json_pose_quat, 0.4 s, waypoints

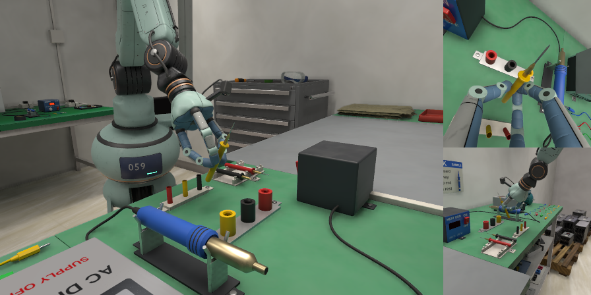R 570 93 112, 64 19 -74, 38 -92 9, 6, tips 0 -18 147, 7 3 145, -6 4 145. Base. Camera 1110 -83 288, -91 33 -26, 35 94 -3
{"arm": {"position": [0.570, 0.093, 0.112], "rotation": [0.028, -0.913, -0.197, -0.356], "gripper": 0.006, "thumb": [0.000, -0.018, 0.147], "index": [0.007, 0.003, 0.145], "middle": [-0.006, 0.004, 0.145]}, "base": [0.000, 0.000, 0.000]}

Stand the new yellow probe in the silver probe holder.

{"arm": {"position": [0.625, 0.061, 0.119], "rotation": [0.098, -0.850, -0.206, -0.474], "gripper": 0.000, "thumb": [0.000, -0.004, 0.140], "index": [-0.004, -0.007, 0.137], "middle": [0.006, -0.006, 0.137]}}
